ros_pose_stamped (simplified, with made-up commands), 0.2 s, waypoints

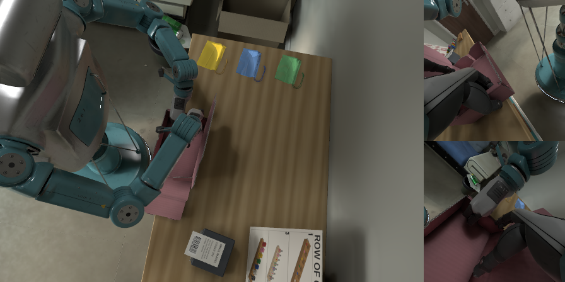R 462 30 891, 6 -17 -98, 15 98 -15, 96, tips 15 -12 123, 21 106 124, 4 106 126. L 393 97 827, 0 11 -99, -1 99 11, 8, tips 13 -37 124, 21 -60 124, 4 -60 126. Base. Camera 501 -336 1919, 3 31 -95, 99 15 8
right_pose: {position: {x: 0.4623, y: 0.0298, z: 0.8914}, orientation: {x: 0.070, y: 0.994, z: -0.081, w: 0.038}}
right_gripper: {position: 0.0960}
right_thumb: {thumb_x: 0.0151, thumb_y: -0.0124, thumb_z: 0.1229}
right_index: {index_x: 0.0211, index_y: 0.1062, index_z: 0.1239}
right_middle: {middle_x: 0.0042, middle_y: 0.1056, middle_z: 0.1256}
left_pose: {position: {x: 0.3928, y: 0.0973, z: 0.8274}, orientation: {x: -0.002, y: 0.999, z: 0.054, w: 0.002}}
left_gripper: {position: 0.0082}
left_thumb: {thumb_x: 0.0135, thumb_y: -0.0370, thumb_z: 0.1237}
left_index: {index_x: 0.0209, index_y: -0.0604, index_z: 0.1245}
left_middle: {middle_x: 0.0040, middle_y: -0.0600, middle_z: 0.1256}
base: {forward: 0.0000, left: 0.0000, turn_left: 0.000}

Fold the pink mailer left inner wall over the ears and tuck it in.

right_pose: {position: {x: 0.4612, y: 0.0231, z: 0.8842}, orientation: {x: 0.068, y: 0.990, z: -0.121, w: 0.029}}
right_thumb: {thumb_x: 0.0157, thumb_y: -0.0123, thumb_z: 0.1235}
right_index: {index_x: 0.0220, index_y: 0.0901, index_z: 0.1278}
right_middle: {middle_x: 0.0032, middle_y: 0.1154, middle_z: 0.1243}
left_pose: {position: {x: 0.3942, y: 0.0973, z: 0.8267}, orientation: {x: -0.003, y: 0.999, z: 0.054, w: 0.002}}
left_gripper: {position: 0.0000}
left_thumb: {thumb_x: 0.0140, thumb_y: -0.0415, thumb_z: 0.1232}
left_index: {index_x: 0.0209, index_y: -0.0606, index_z: 0.1245}
left_middle: {middle_x: 0.0045, middle_y: -0.0564, middle_z: 0.1242}
base: {forward: 0.0003, left: -0.0004, turn_left: 0.000}
